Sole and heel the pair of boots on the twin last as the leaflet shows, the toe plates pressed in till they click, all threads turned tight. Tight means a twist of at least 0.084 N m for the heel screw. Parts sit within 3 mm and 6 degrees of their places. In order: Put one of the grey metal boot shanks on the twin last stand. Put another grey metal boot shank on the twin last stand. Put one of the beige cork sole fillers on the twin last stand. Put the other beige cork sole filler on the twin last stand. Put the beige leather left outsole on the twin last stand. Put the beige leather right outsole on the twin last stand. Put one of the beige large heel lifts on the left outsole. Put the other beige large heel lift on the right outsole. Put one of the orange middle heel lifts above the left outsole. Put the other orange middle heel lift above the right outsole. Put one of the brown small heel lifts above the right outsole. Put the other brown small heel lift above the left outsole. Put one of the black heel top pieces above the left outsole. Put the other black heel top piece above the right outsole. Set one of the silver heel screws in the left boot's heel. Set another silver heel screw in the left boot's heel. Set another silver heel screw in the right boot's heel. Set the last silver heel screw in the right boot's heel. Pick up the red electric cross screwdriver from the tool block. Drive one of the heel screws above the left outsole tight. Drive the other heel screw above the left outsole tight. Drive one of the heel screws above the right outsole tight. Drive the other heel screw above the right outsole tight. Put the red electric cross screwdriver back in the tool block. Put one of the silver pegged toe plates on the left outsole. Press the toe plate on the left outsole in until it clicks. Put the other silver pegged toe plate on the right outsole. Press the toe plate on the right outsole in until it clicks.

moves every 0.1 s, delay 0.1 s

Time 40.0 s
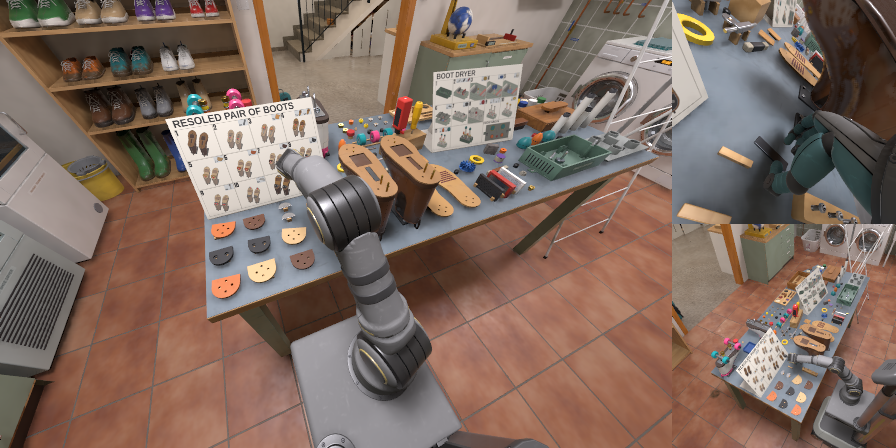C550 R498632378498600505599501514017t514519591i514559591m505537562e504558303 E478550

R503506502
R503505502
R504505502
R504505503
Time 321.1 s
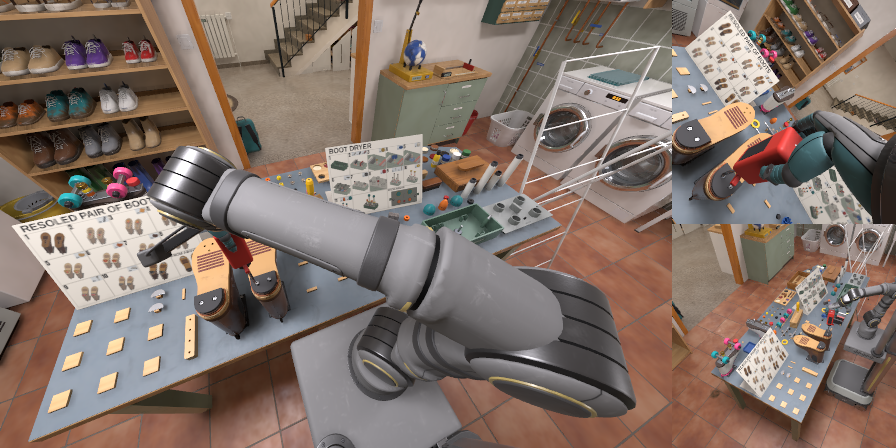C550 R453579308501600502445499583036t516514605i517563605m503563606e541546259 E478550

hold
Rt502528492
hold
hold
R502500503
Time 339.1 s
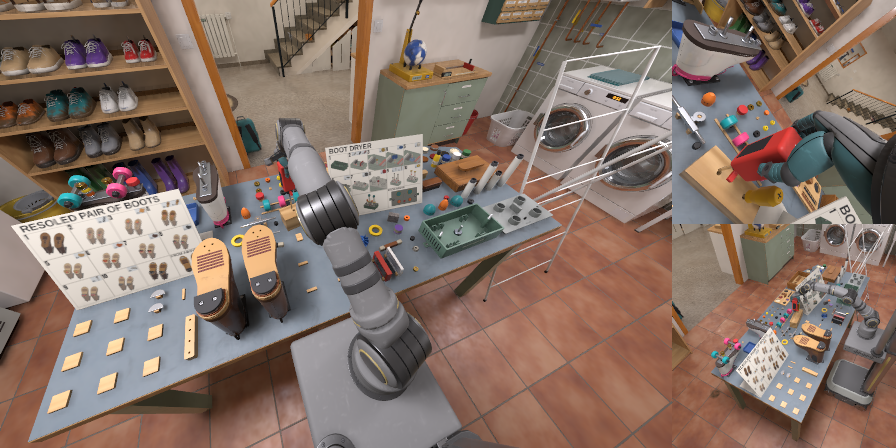C550 R457619408506600506446498584036t520515604i517563605m502563606e497568312 E478550

R501504500
R501503500
R501503500
R501503500
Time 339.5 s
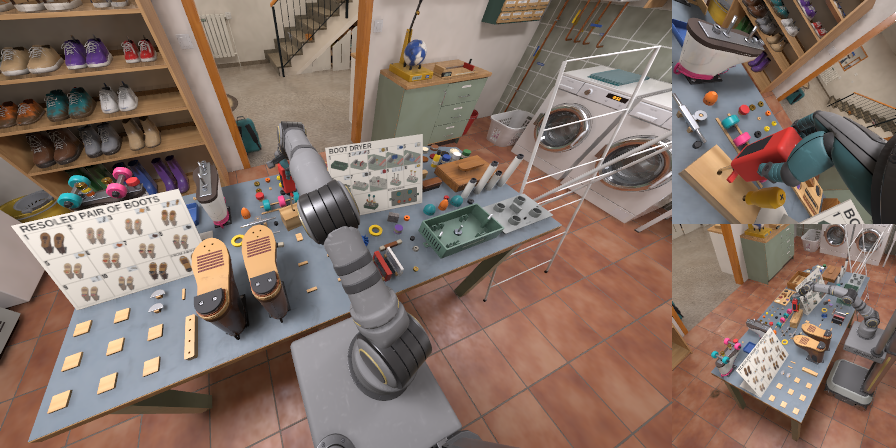C550 R457621409506600506445498583036t520515604i517563605m502563606e498568312 E478550

R501503500
R500498500
R500498500
hold
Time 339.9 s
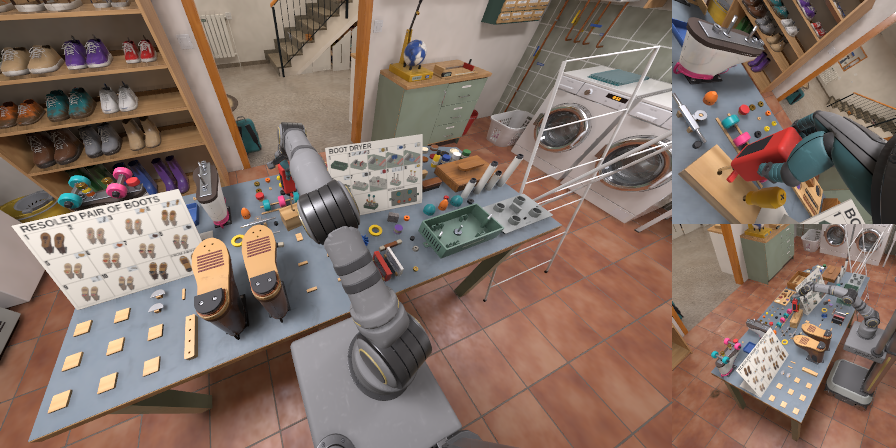C550 R458618406506600506444498583036t520515604i517563605m502563606e499565309 E478550

hold
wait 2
R501497500
R501495500t497527493m501489497
R502495500
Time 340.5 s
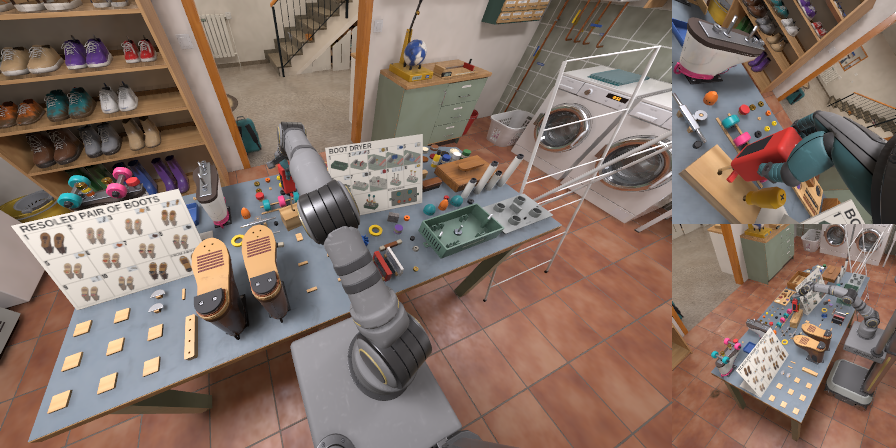C550 R457621409506600506445498583036t520515604i517563605m502563606e498568312 E478550

R503496501
R504498501
R504499502
R503499501
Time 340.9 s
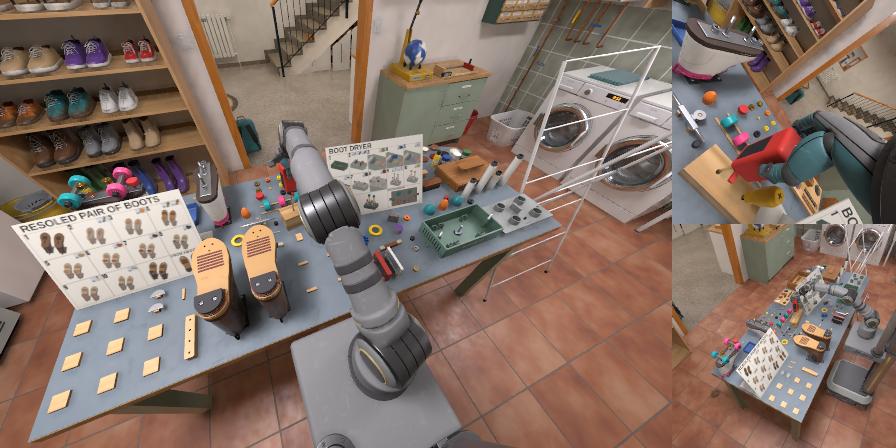C550 R458620409506600506445498583036t518514605i517563605m502563606e498568312 E478550

hold
hold
hold
hold
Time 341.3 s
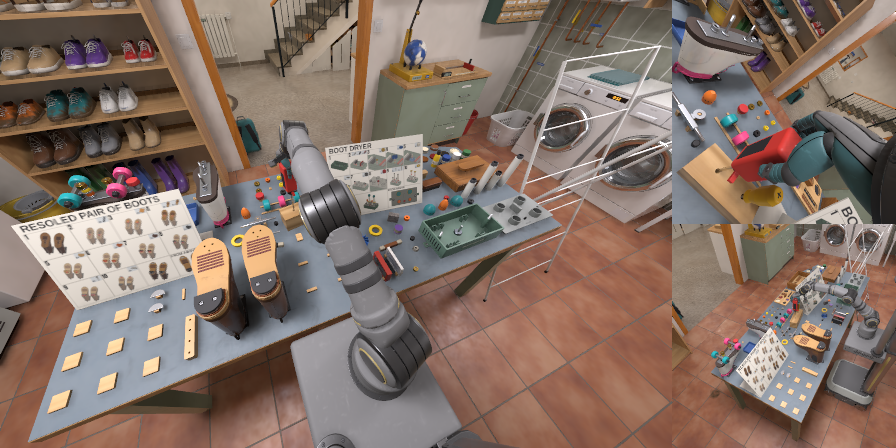C550 R458620409506600506445498583036t518514605i517563605m502563606e498568312 E478550

hold
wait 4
R500499499t499528492
R500500499
R500501499
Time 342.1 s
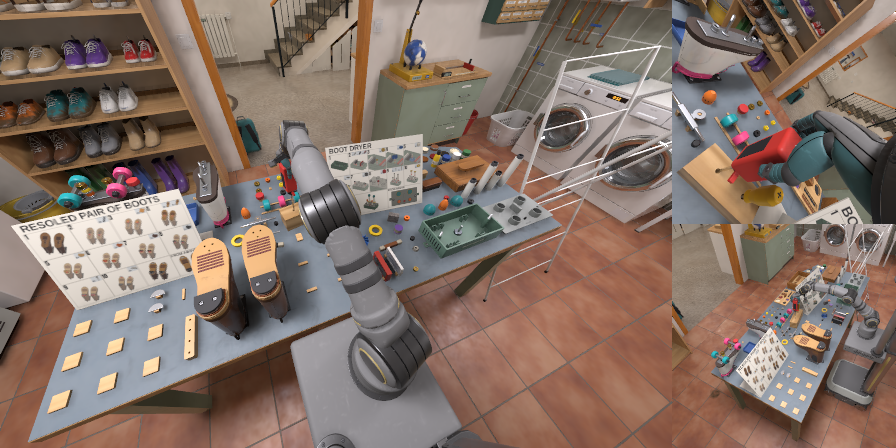C550 R458621409506600506445498583036t519515605i517563605m502563606e498568312 E478550

R501502500
R501503500
R501503500
hold
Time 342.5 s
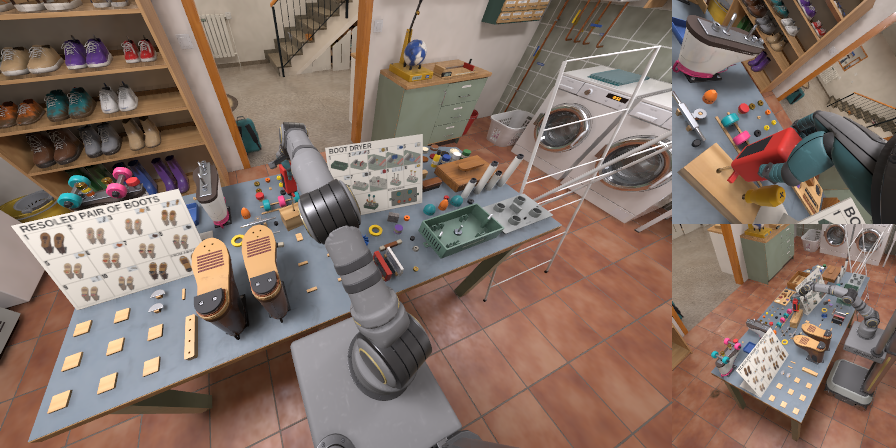C550 R458622409506600506445498583036t519515605i517563605m502563606e498568312 E478550

hold
hold
R500509500
R500520500
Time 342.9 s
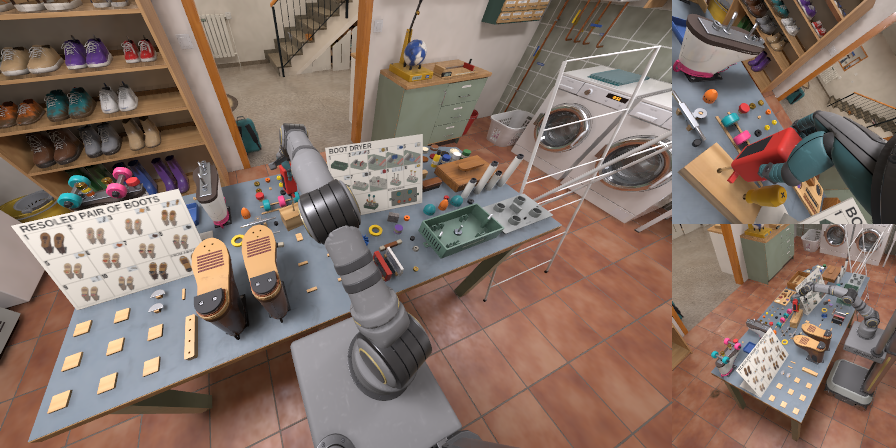C550 R458623409506600506445498583036t519515605i517563605m502563606e498568312 E478550

R500530499
R500530499
R501526499
R501519500
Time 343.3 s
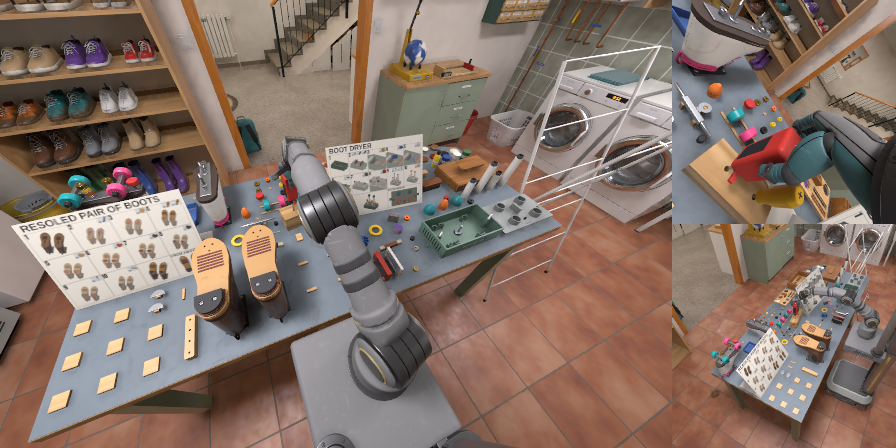C550 R458634409506600506445498583036t519515605i517563605m502563606e497570313 E478550

R501510500t500528492
hold
hold
hold
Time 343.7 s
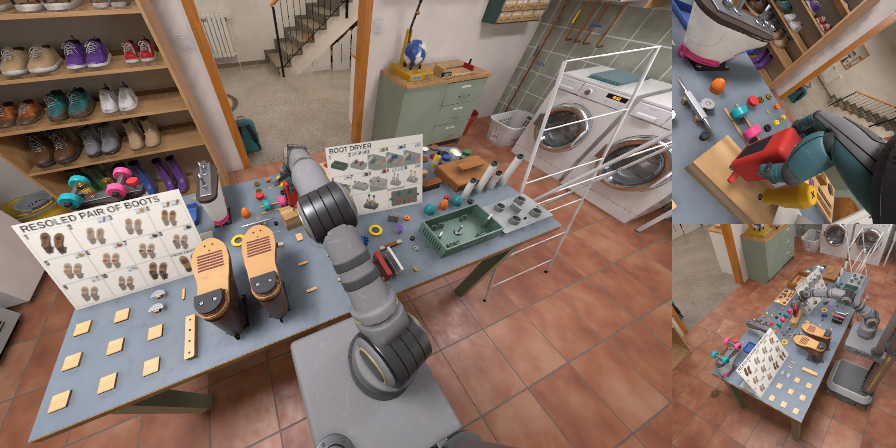C550 R458637409506600506445498583036t519514605i517563605m502563606e497571314 E478550

Rt499521495i500488498m501492498
Rt500507499i500496499m500497499
Rt500499500i500501500m500501500
R501499500t500499500i500501500m500501500
Rt499499500i500502500m500502500
Rt500498500i500502500m500502500
Rt499494500i500506500m500505500
Rt496490499i500510500m501510499
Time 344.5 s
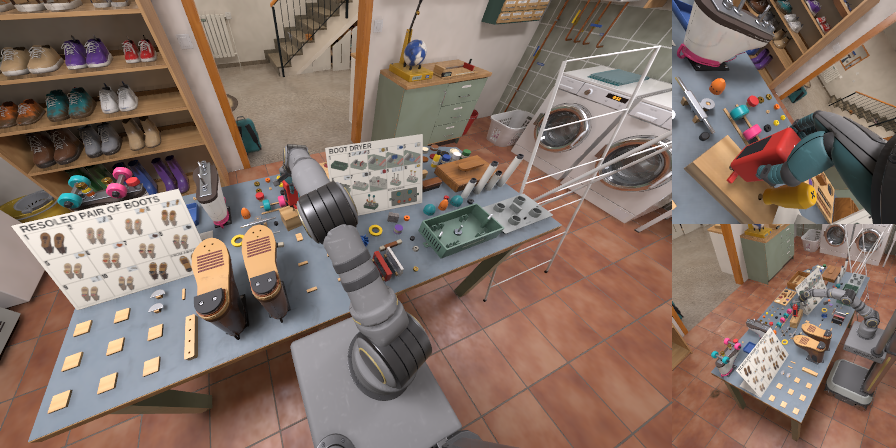C550 R458637409506600506445498583042t519511605i517566605m502566606e497571314 E478550

Rt495488499i500513500m501512499
Rt495492500i500508500
hold
Rt498499500
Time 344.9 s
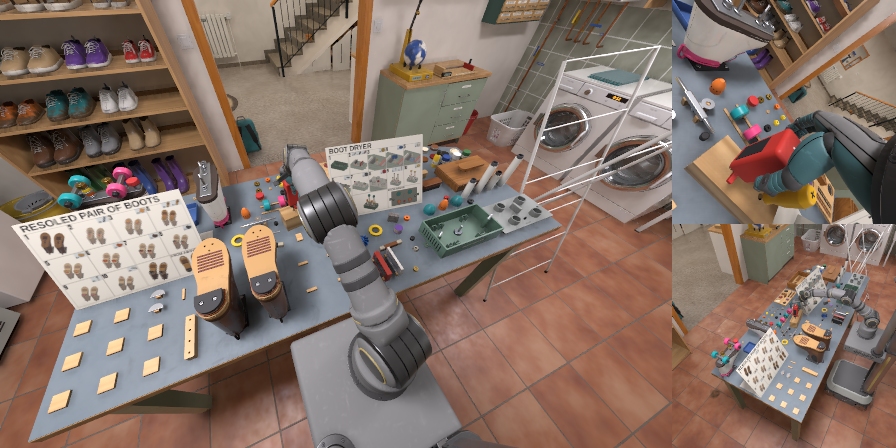C550 R459633406506600506444498583066t514500604i517578605m503578605e499567311 E478550

R500500500500500499500
hold
hold
hold
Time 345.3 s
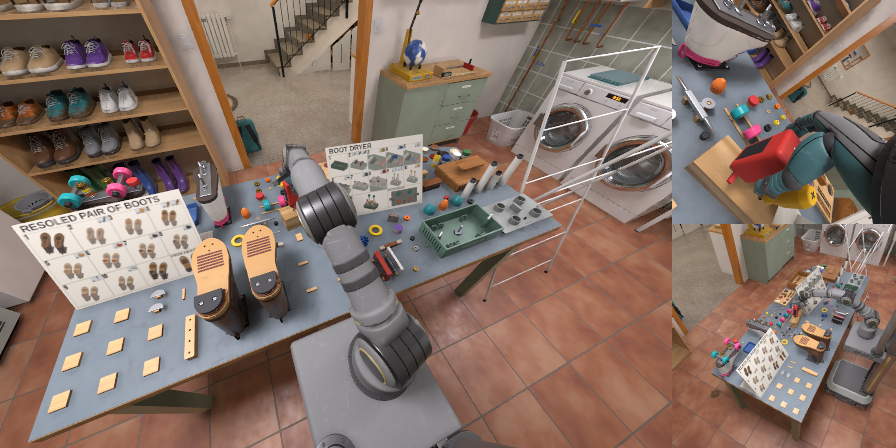C550 R459633406506600506444498583066t513500604i517578605m503579605e498568311 E478550

R501499501
hold
R501496500
R501483500
R501467500
R501451500
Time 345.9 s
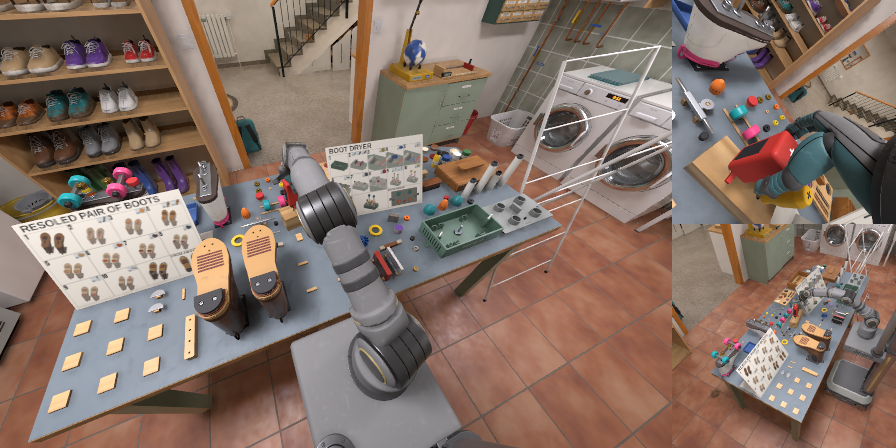C550 R458632409507600506445499583066t513500604i517578605m503579605e497570313 E478550

R501446500
R501456500
R501474500
R500498500
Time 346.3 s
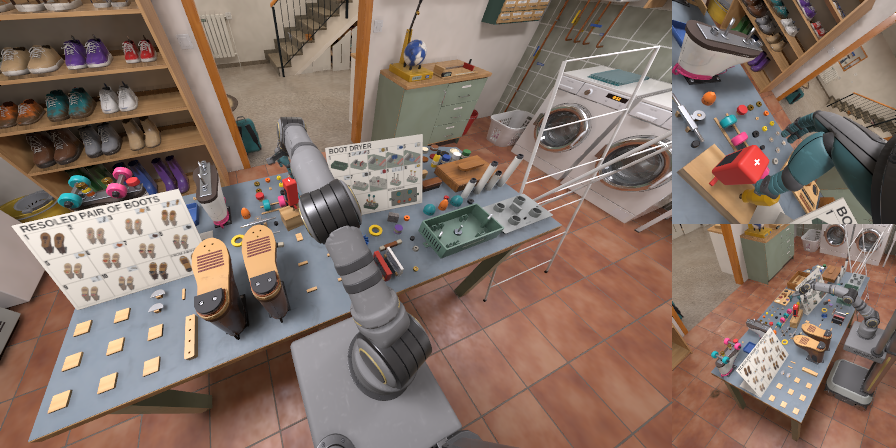C550 R459613406506600506445498583066t513500604i517578605m503579605e500564309 E478550

R500513501
R500516501
hold
R501502500
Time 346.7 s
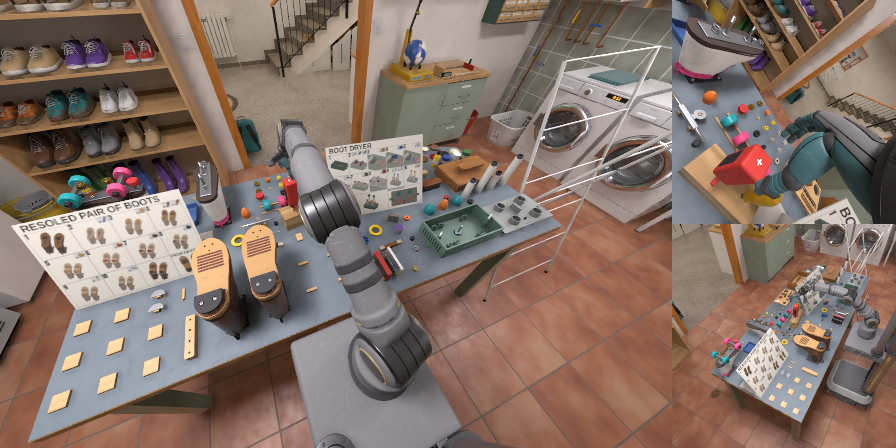C550 R459617406506600506444499583066t513500604i517578605m503579605e500565310 E478550

hold
hold
B500501500
B499507500
B497518500
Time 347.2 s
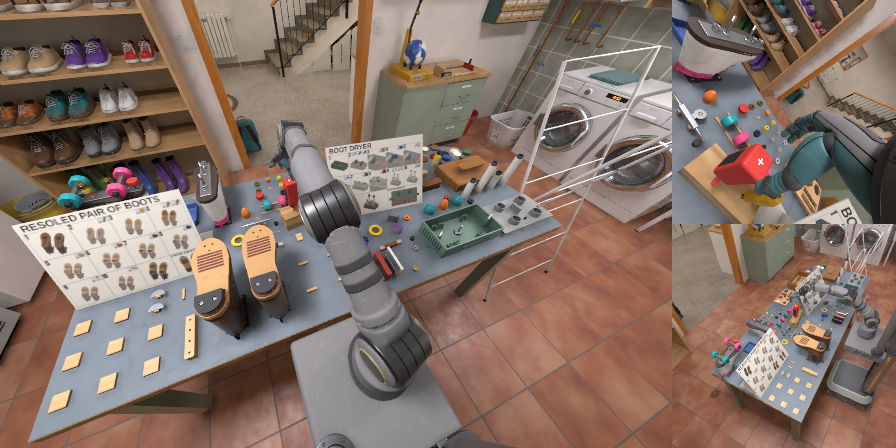C550 R459617406506600506444498583066t513500604i517578605m503579605e499565309 E478550

B495532500
R498499498500500500500 B493545500
B491555500
B490561500
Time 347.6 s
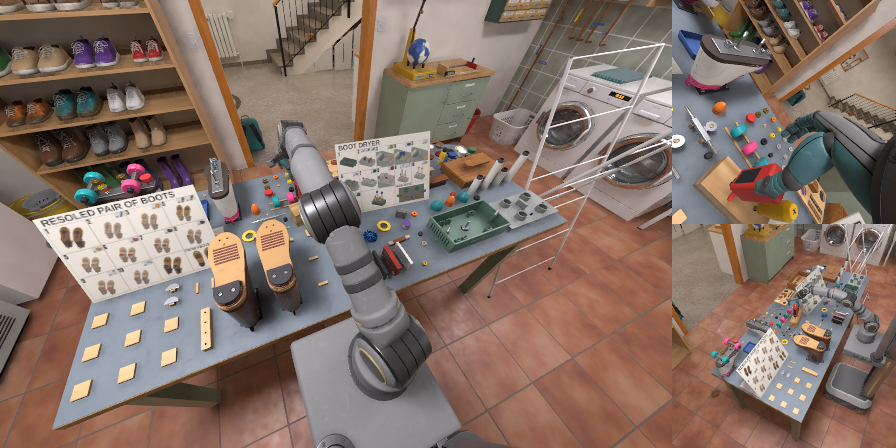C550 R451619404506600506444499583066t513500604i517578605m503579605e493567308 E478550

B489565500
B489566500
B490565499
B491559499
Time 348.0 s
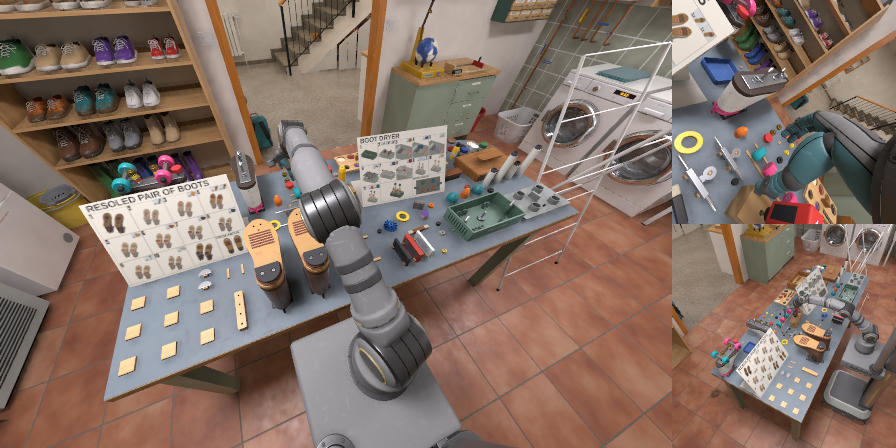C550 R453619406506600506444498583066t513500604i517578605m503579605e494567309 E478550

B492551500
B493539500
B496527500
B498513500
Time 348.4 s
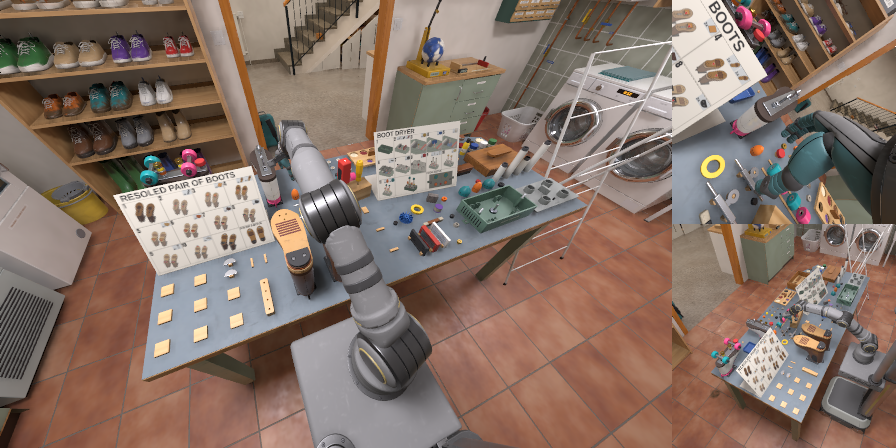C551 R454621407506600506445498584066t513500604i517578605m503579605e494569311 E478550

hold
hold
hold
hold
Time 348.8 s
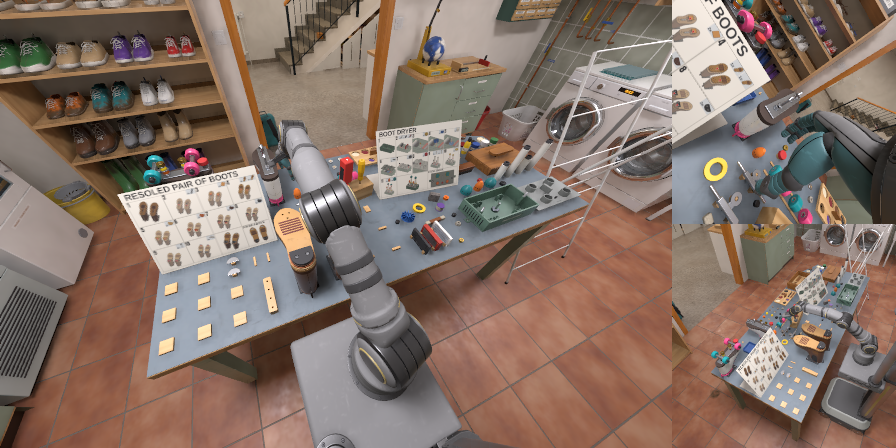C550 R459620411506600506445498584066t513500604i517578605m503579605e498568314 E478550

hold
hold
R493505493500495500500t499502500i500499500m500498500
R485510485499489500500t500505500i500497500
R476517476499483501500t501522500i500486501m500492500
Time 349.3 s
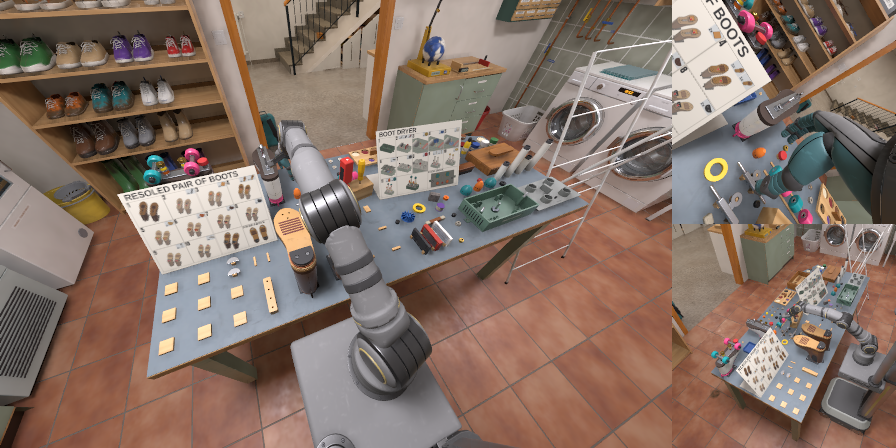C550 R457621410506600506443499582065t513500604i517578605m503578605e499567313 E478550

R472520472498479501500t500503500i500497500m500497500
R469522470498477501500t500518499i500489500m500493500
R468523469498476501500t499492499i500504499m500501500
R468525469498477501500
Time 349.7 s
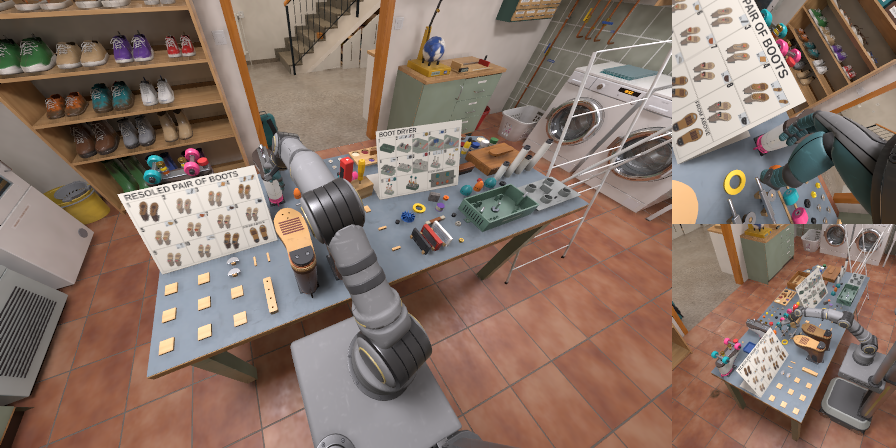C550 R447628400504600505424500565044t513514605i517568606m503572605e500566313 E478550

R468527469499477501500
R468530469499477501500t500495500
R468532469498476501500
R468534468498476501500
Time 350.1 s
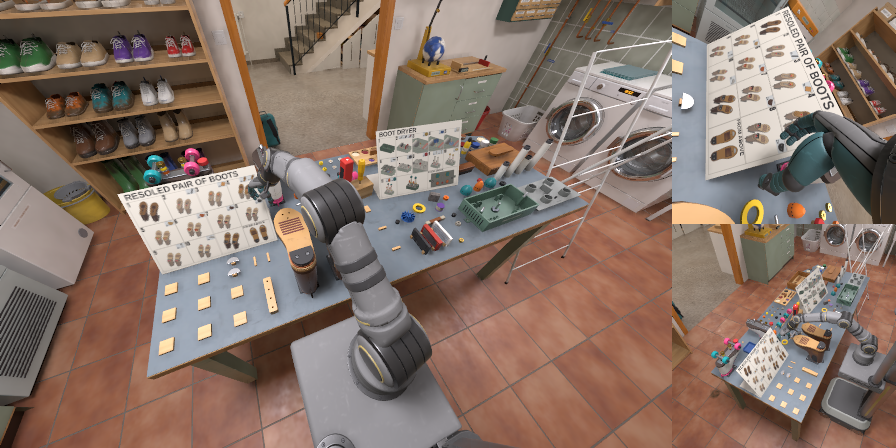C550 R435638389502600505409499540056t512505604i517574605m503574605e499569315 E478550

R468536469498477501500
R468537469498477502500
R468538469498477501500
R468538469498477501500
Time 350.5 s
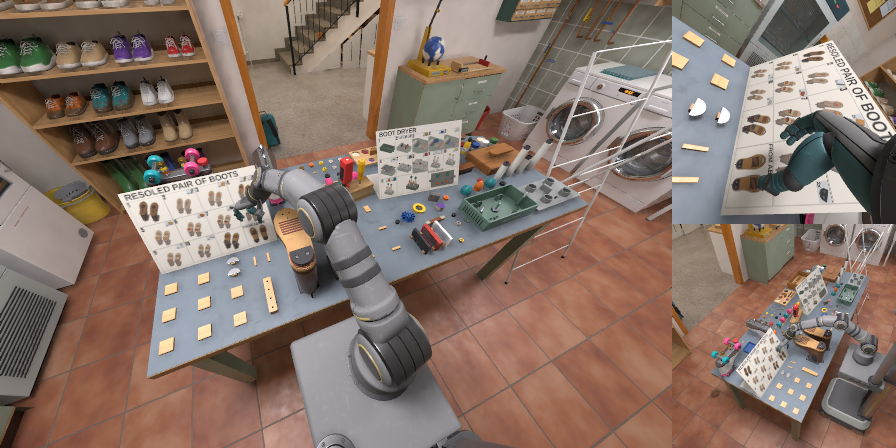C550 R423651377499600503401499512057t513505604i517574605m503574605e495577320 E478550

R468538469498477501500
R469538470498477501500
R471536472499479501500
R476529476499483501500
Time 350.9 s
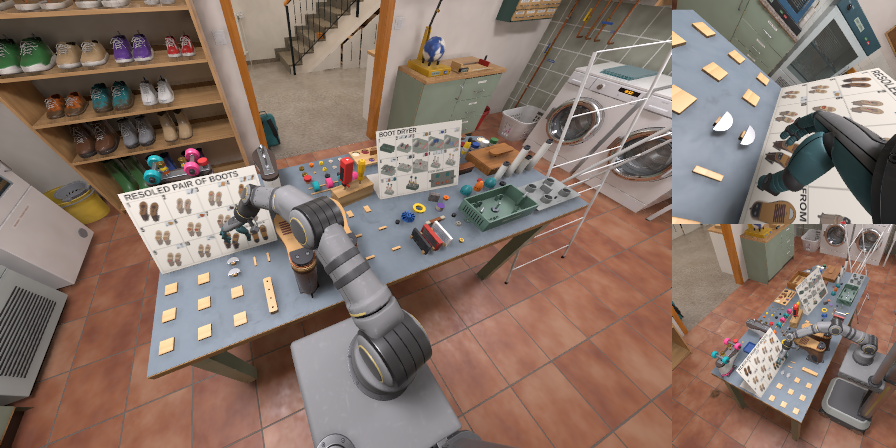C550 R410667365498600500402498480057t513505604i517574605m503574605e488590323 E478550

R483521483499487501500
R491511491
R497505496500497501500
hold
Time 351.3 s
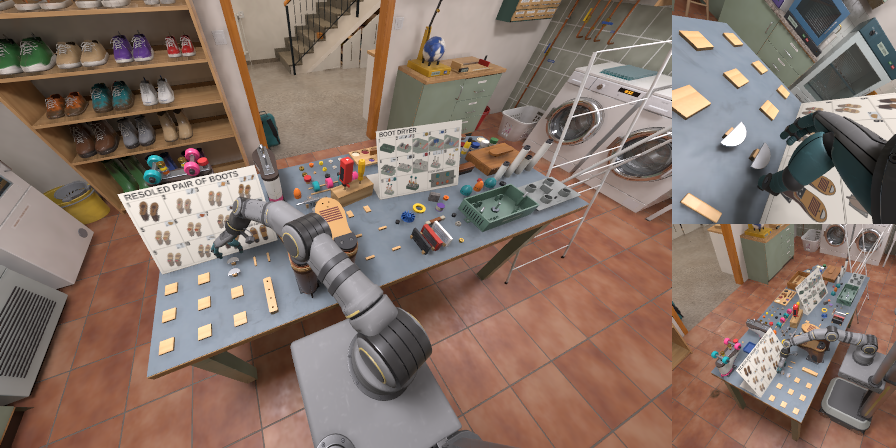C550 R406673360498600499405498469057t513505604i517574605m503574605e485598323 E478550

hold
hold
hold
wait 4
R500509497500497500500
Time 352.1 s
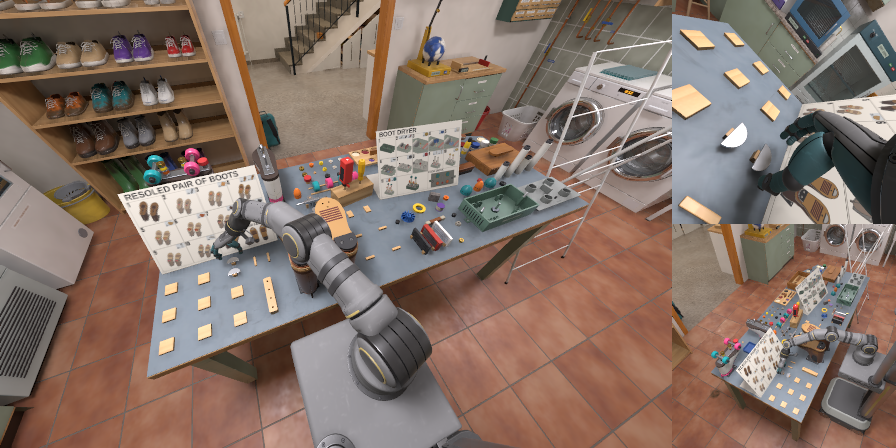C550 R406673360497600499405497469057t513505604i517574605m503574605e485598323 E478550

R500518495500495500500
R500522495500495499500
R501518497
R501510499
